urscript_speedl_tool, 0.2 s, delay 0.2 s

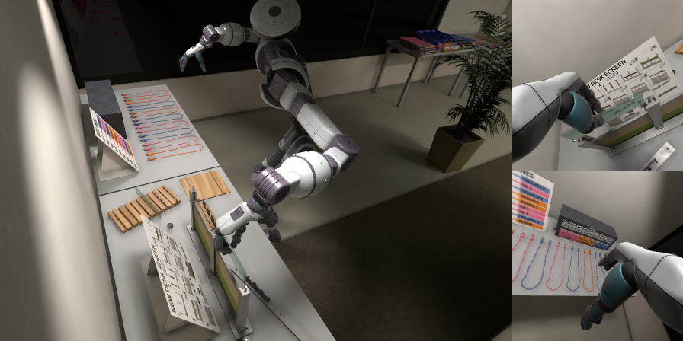R -348 799 2011, 0 100 0, -100 0 -5, 119, tips 21 -14 152, 30 130 154, 6 130 154. L -18 813 622, 0 100 -5, 89 2 46, 2, tips 21 -46 153, 29 -67 154, 6 -68 154. Base. Camera 1150, 5 63 78, 100 -8 0

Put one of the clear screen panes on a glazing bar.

speedl(in_tool([0.000, 0.000, 0.000, 0.00, 0.00, 0.00]), a=5) # right
rq_move(0) # right
set_thumb([0.000, 0.000, 0.000]) # right
set_index([0.000, 0.000, 0.000]) # right
set_middle([0.000, 0.000, 0.000]) # right
speedl(in_tool([0.009, -0.001, 0.035, 0.02, 0.02, 0.00]), a=5) # left
rq_move(255) # left
set_thumb([0.000, 0.000, 0.000]) # left
set_index([0.000, 0.000, 0.000]) # left
set_middle([0.000, 0.000, 0.000]) # left
set_base([0.000, 0.000, 0.00])
